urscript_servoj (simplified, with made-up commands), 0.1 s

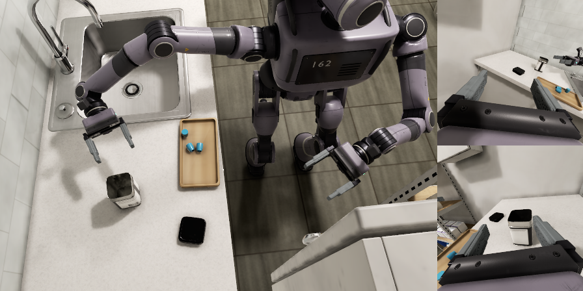R joints -20 117 -64 57 -107 -91 58, 350 -697 145, 92 36 -16, 37 -93 -1, 94. L joints 55 9 -49 97 -125 39 2, 510 -126 165, 42 -90 -11, -90 -42 6, 94. Torso joints 335. Camera 799 -415 1063, -43 2 -90, 10 99 -2
right: servoj([-0.3435, 2.0407, -1.1128, 0.9978, -1.8603, -1.5949, 1.0142])
right: rq_move(1)
left: servoj([0.9613, 0.1498, -0.8636, 1.6884, -2.1893, 0.6721, 0.0377])
left: rq_move(1)
set_torso([0.335])

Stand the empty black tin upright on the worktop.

halt
